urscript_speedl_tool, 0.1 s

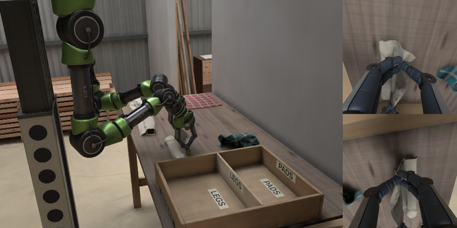R 39 596 1216, 6 100 1, -97 6 -22, 0, tips 0 -7 146, 12 5 148, -12 6 147. L 8 587 1396, 4 100 1, 97 -4 23, 0, tips 0 7 146, 12 -4 147, -12 -4 147. Base. Camera 685, -2 35 94, 100 4 0

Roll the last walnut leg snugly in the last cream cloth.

speedl(in_tool([-0.003, 0.016, -0.039, 0.05, -0.08, -0.06]), a=5) # right
rq_move(255) # right
set_thumb([0.000, 0.000, 0.000]) # right
set_index([0.000, 0.000, 0.000]) # right
set_middle([0.000, 0.000, 0.000]) # right
speedl(in_tool([0.003, -0.032, -0.035, -0.03, 0.01, -0.03]), a=5) # left
rq_move(255) # left
set_thumb([0.000, 0.000, 0.000]) # left
set_index([0.000, 0.000, 0.000]) # left
set_middle([0.000, 0.000, 0.000]) # left
set_base([0.000, 0.000, 0.00])
